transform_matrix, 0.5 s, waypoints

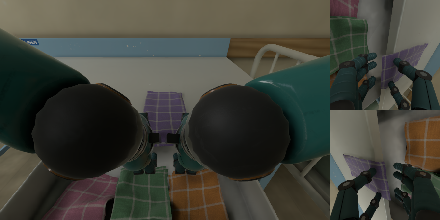R 438 -40 796, 64 6 -76, -77 6 -64, 38, tips 0 -28 145, 12 27 147, -12 27 147. L 437 40 798, 64 -8 -76, 77 7 64, 38, tips 0 28 145, 12 -26 147, -12 -27 146. Base. Head 0 34. Camera 196 0 1058, 83 0 -56, 0 -100 0
right matrix: -0.004 -0.767 0.642 0.438 -0.996 0.058 0.063 -0.040 -0.085 -0.640 -0.764 0.796; gripper: 0.038; thumb: 0.000 -0.028 0.145; index: 0.012 0.027 0.147; middle: -0.012 0.027 0.147
left matrix: 0.000 0.768 0.641 0.437 0.995 0.066 -0.080 0.040 -0.104 0.637 -0.763 0.798; gripper: 0.038; thumb: 0.000 0.028 0.145; index: 0.012 -0.026 0.147; middle: -0.012 -0.027 0.146
base: 0.000 0.000 0.000
head: 0.000 0.599

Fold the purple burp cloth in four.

right matrix: -0.005 -0.767 0.641 0.449 -0.996 0.058 0.062 -0.041 -0.085 -0.638 -0.765 0.801; gripper: 0.030; thumb: 0.000 -0.023 0.145; index: 0.012 0.022 0.146; middle: -0.012 0.022 0.146
left matrix: 0.000 0.768 0.641 0.441 0.995 0.067 -0.080 0.040 -0.104 0.637 -0.764 0.802; gripper: 0.030; thumb: 0.000 0.023 0.145; index: 0.012 -0.021 0.146; middle: -0.012 -0.022 0.146
